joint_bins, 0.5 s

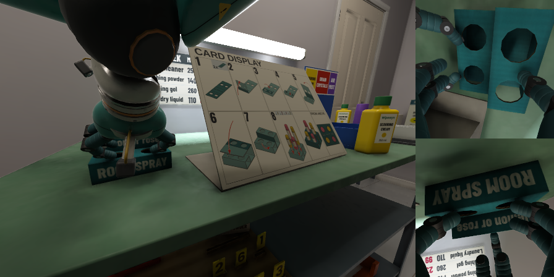R joints 139 14 -104 110 -144 55 -150, 403 252 56, 54 59 -60, -67 73 12, 58, tips 0 -38 137, 12 38 138, -12 38 138. L joints 123 92 -93 110 -63 84 90, 441 296 104, -12 -14 -98, 64 75 -18, 88, tips 0 51 146, 12 -54 146, -12 -54 146. Torso joints 395. Base. Head 17 11. Camera 184 26 136, 94 29 -20, 30 -96 0

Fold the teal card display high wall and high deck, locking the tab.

128 128 128 128 128 128 128 124 128 128 128 128 128 128 128 128 128 128 128 129 125 129 130 126 192 128 131 128 128 128 128 128 128 128 128 128 128 128 128 128
